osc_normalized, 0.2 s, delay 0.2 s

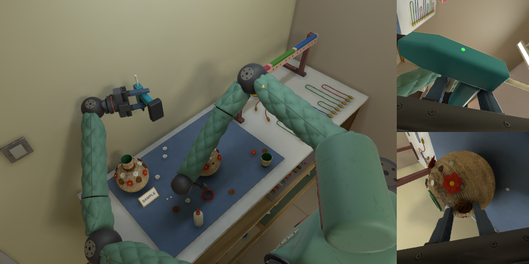R 711 -89 908, 46 -73 -51, -13 51 -85, 37. L 868 -2 1281, -45 -89 0, 13 -6 99, 48. Base. Camera 53 427 2083, 51 -42 -75, -67 -74 -4

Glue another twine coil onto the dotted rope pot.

[-0.010, 0.038, 0.015, 0.000, 0.000, 0.000, 0.33, 0.000, 0.000, 0.000, 0.000, 0.000, 0.000, 0.15, 0.000, 0.000, 0.000]
